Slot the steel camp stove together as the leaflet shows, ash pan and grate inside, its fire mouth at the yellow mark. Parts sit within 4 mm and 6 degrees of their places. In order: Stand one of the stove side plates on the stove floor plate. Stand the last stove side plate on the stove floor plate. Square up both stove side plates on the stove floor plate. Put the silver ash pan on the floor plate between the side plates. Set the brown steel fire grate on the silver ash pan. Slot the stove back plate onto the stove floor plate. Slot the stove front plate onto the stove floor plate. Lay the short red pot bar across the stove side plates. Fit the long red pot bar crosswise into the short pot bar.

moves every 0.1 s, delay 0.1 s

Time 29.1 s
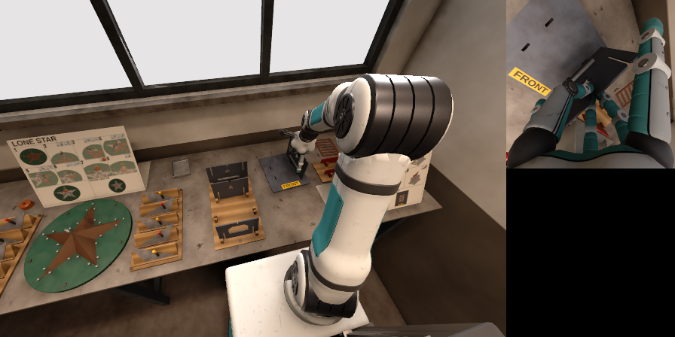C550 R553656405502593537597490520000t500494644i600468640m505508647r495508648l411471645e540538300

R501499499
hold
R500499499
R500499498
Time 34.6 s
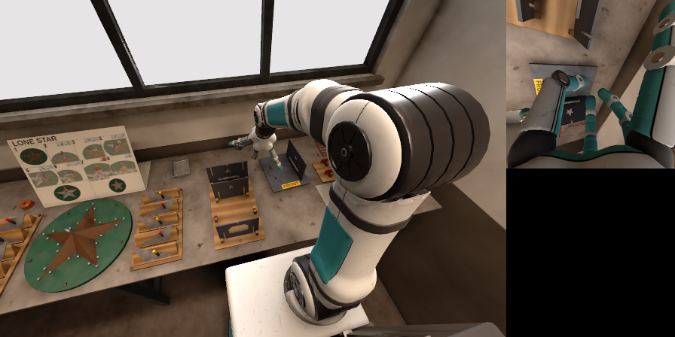C550 R504641393493594534539471587025t500479647i613464629m512517647r488517647l388464630e532533284

R480498495495485492500
R480498495494486492500
R479498495493487491500
R478499496492487490500
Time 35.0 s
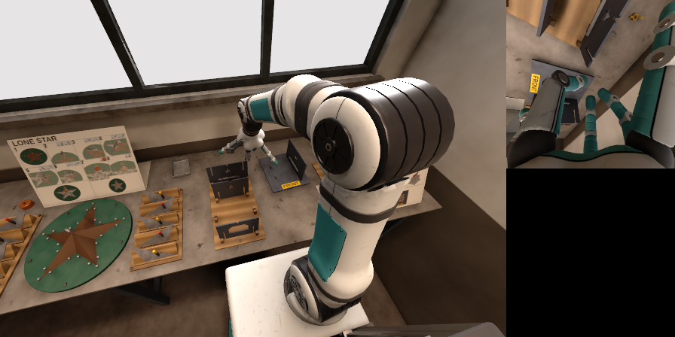C550 R495640391499597525515476596025t500479647i613464629m512517647r488517647l388464630e528535290

R478499496492488490500
R477499495492489490500
R475499494491490489500
R472500494491491488500
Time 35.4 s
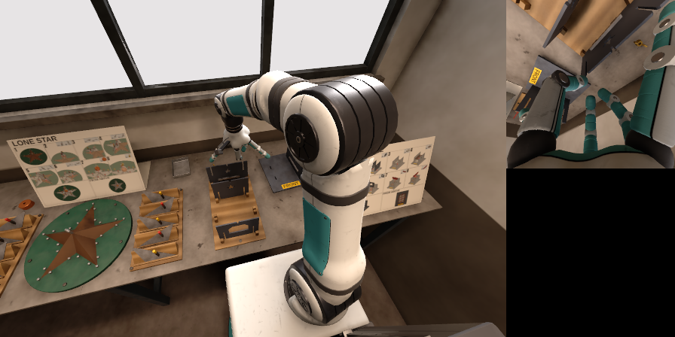C550 R484640388512599512495488599025t500479647i613464629m512517647r488517647l388464630e521538298

R468502493493491488500
R468504492495491490500
R476507494497493493500
R487508496498496496500
